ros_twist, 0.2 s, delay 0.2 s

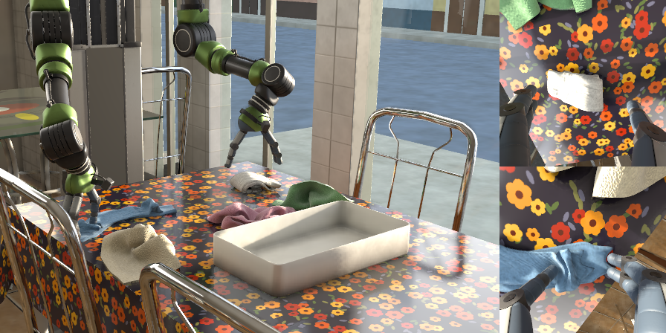R 487 -306 800, 0 0 -100, 60 -80 0, 72, tips 0 -45 145, 12 44 146, -12 44 147. L 405 235 868, 1 0 -100, -24 -97 -1, 126, tips 0 75 146, 12 -74 147, -12 -74 147. Base. Camera 2038 -905 1391, -79 55 -26, 56 83 2

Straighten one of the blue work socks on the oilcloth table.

right_twist: {linear: {x: 0.000, y: 0.001, z: -0.006}, angular: {x: 0.00, y: 0.00, z: 0.00}}
right_gripper: {position: 0.072}
right_thumb: {thumb_x: 0.000, thumb_y: 0.000, thumb_z: 0.000}
right_index: {index_x: 0.000, index_y: 0.000, index_z: 0.000}
right_middle: {middle_x: 0.000, middle_y: 0.000, middle_z: 0.000}
left_twist: {linear: {x: 0.000, y: 0.000, z: 0.000}, angular: {x: 0.00, y: 0.00, z: 0.00}}
left_gripper: {position: 0.126}
left_thumb: {thumb_x: 0.000, thumb_y: 0.000, thumb_z: 0.000}
left_index: {index_x: 0.000, index_y: 0.000, index_z: 0.000}
left_middle: {middle_x: 0.000, middle_y: 0.000, middle_z: 0.000}
cmd_vel: {linear: {x: 0.000, y: 0.000}, angular: {z: 0.00}}
